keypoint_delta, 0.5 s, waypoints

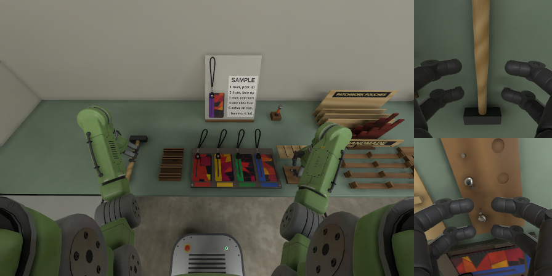R 408 683 315, 0 100 0, -22 0 -97, 18, tips 18 -17 130, 18 17 131, -18 17 131, -18 -17 131. L -361 648 354, -1 100 -1, -100 -1 4, 45, tips 18 31 131, 18 -31 131, -18 -30 130, -18 31 130. Base. Head 0 54. Camera 1540, 0 81 58, 100 0 0

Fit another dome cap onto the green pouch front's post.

R500526502499500495501500504t500500500i500500500m500500500r500500500 L500500500496500500505500500t500500500i500499500m500499500r500501500
